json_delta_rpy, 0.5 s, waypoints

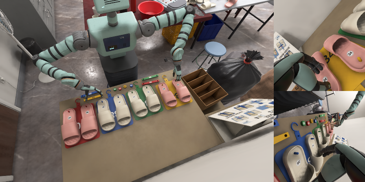R 399 -259 926, 54 1 -84, -1 100 0, 81, tips 12 -13 102, 18 92 103, 4 92 104. L 402 369 893, -1 0 -100, -100 0 1, 31, tips 13 -17 104, 18 -61 105, 3 -61 105. Base. Camera 875 -107 1715, -48 16 -86, 31 95 0

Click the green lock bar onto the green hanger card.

{"right": {"position": {"x": -0.3, "y": -1.7, "z": -0.1}, "rotation": {"roll": 0.1, "pitch": 0.0, "yaw": 0.0}, "thumb": {"thumb_x": 0.1, "thumb_y": 0.1, "thumb_z": 0.2}, "index": {"index_x": 0.0, "index_y": -0.8, "index_z": 0.5}, "middle": {"middle_x": 0.0, "middle_y": 0.3, "middle_z": 0.0}}, "left": {"position": {"x": -0.5, "y": -1.5, "z": 0.6}, "thumb": {"thumb_x": 0.0, "thumb_y": 0.7, "thumb_z": 0.3}, "index": {"index_x": -0.2, "index_y": 0.2, "index_z": 0.0}, "middle": {"middle_x": 0.0, "middle_y": -0.1, "middle_z": 0.0}}, "base": {"forward": -82.5, "left": -109.0, "turn_left": 0.2}}
